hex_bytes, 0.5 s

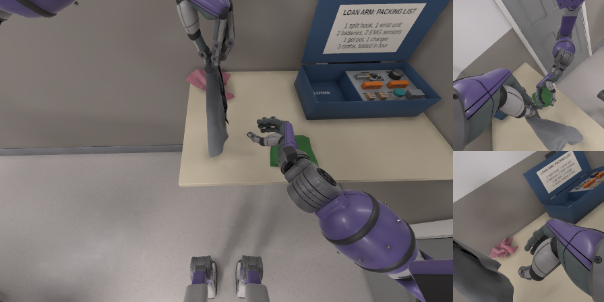R 86 387 294, -70 44 56, 63 0 78, 34, tips 15 22 124, 21 71 125, 4 71 125, -13 72 121. L -26 193 312, 9 100 -2, -98 9 16, 0, tips 14 -38 126, 20 -52 126, 4 -52 126, -12 -46 120. Base. Head 0 60. Camera 1291, 0 87 50, 100 0 0

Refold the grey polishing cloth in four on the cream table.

84F77886C729832875A498008008008008008008008008008008008007CB8087FD80D7DF62FFFF800800800800800800800800800800800800800800800800800
